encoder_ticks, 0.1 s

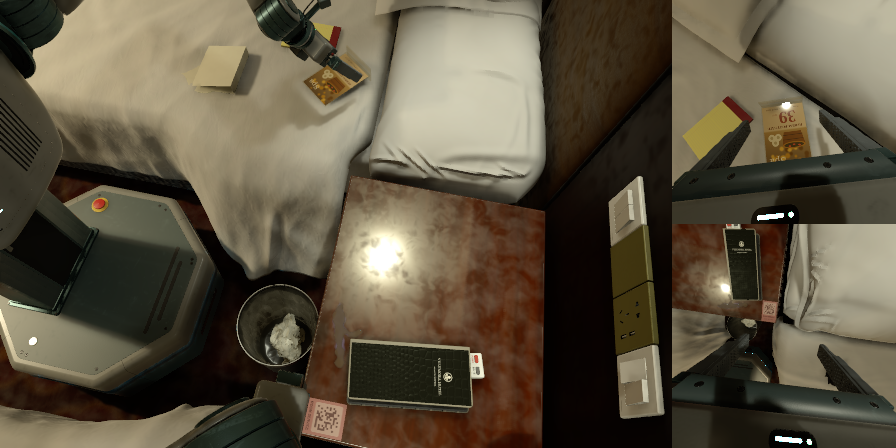R joints 113 43 -100 85 -74 98 -138, 654 -307 300, 0 0 -100, 0 -100 0, 128. L joints 95 77 -118 120 39 -76 105, 546 572 42, 41 46 -79, 75 -67 0, 128. Torso joints 422. Camera 706 -283 904, -8 43 -90, 98 21 1
3338,2533,912,3013,1210,3158,476,128,3123,2927,710,3418,2494,1184,3247,128,422

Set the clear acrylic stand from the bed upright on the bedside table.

3338,2532,912,3013,1210,3158,476,128,3115,2928,706,3406,2478,1200,3250,128,422
